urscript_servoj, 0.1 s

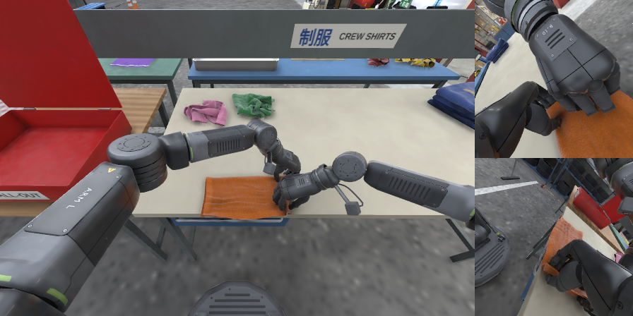R joints 66 60 -82 111 103 -49 -52, 373 -154 818, 0 9 -100, 1 100 9, 12, tips 15 31 125, 21 58 126, 4 59 125, -12 59 122, -28 60 109. L joints 80 -1 -93 63 98 -50 -34, 474 -162 817, 0 4 -100, 1 100 4, 13, tips 14 -31 124, 21 -60 125, 4 -58 126, -13 -58 121, -28 -59 109. Torso joints 267. Base. Head 0 45. Camera 102 -2 1355, 66 0 -75, 0 -100 0
servoj([1.1497, 1.0457, -1.4379, 1.9420, 1.8058, -0.8567, -0.9121]) # right
rq_move(222) # right
set_thumb([0.015, 0.031, 0.125]) # right
set_index([0.021, 0.058, 0.126]) # right
set_middle([0.004, 0.059, 0.125]) # right
set_ring([-0.012, 0.059, 0.122]) # right
set_little([-0.028, 0.060, 0.109]) # right
servoj([1.3916, -0.0152, -1.6269, 1.0959, 1.7036, -0.8797, -0.5879]) # left
rq_move(219) # left
set_thumb([0.014, -0.031, 0.124]) # left
set_index([0.021, -0.060, 0.125]) # left
set_middle([0.004, -0.058, 0.126]) # left
set_ring([-0.013, -0.058, 0.121]) # left
set_little([-0.028, -0.059, 0.109]) # left
set_torso([0.267])
set_base([0.000, 0.000, 0.0000])
set_head([0.0001, 0.7863])

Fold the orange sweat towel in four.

servoj([1.1487, 1.0360, -1.4454, 1.9392, 1.7892, -0.8565, -0.8991]) # right
rq_move(255) # right
set_thumb([0.015, 0.038, 0.124]) # right
set_index([0.021, 0.055, 0.125]) # right
set_middle([0.004, 0.054, 0.125]) # right
set_ring([-0.012, 0.054, 0.122]) # right
set_little([-0.028, 0.055, 0.109]) # right
servoj([1.3867, -0.0011, -1.6287, 1.1044, 1.7072, -0.8763, -0.5946]) # left
rq_move(238) # left
set_thumb([0.015, -0.034, 0.124]) # left
set_index([0.021, -0.055, 0.125]) # left
set_middle([0.004, -0.052, 0.125]) # left
set_ring([-0.013, -0.053, 0.121]) # left
set_little([-0.028, -0.054, 0.109]) # left
set_base([0.000, 0.000, 0.0001])
